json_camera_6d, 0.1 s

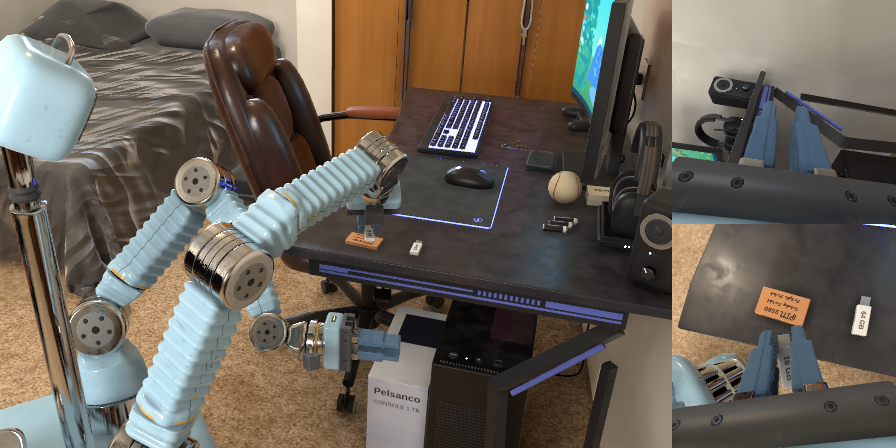R 62 -3 1369, -4 46 89, 100 -2 5, 17. L 102 220 1272, 98 9 -15, -1 89 46, 18. Camera 1473, 0 -88 -47
{"right": {"position": [0.062, -0.003, 1.369], "rotation": [-0.044, -0.886, 0.461, 0.998, -0.022, 0.053], "gripper": 0.017}, "left": {"position": [0.102, 0.220, 1.272], "rotation": [-0.177, 0.456, -0.872, -0.006, 0.886, 0.464], "gripper": 0.018}}

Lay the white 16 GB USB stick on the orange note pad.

{"right": {"position": [0.062, -0.004, 1.369], "rotation": [-0.045, -0.886, 0.461, 0.998, -0.022, 0.054], "gripper": 0.000}, "left": {"position": [0.102, 0.220, 1.273], "rotation": [-0.177, 0.457, -0.872, -0.005, 0.885, 0.465], "gripper": 0.018}}
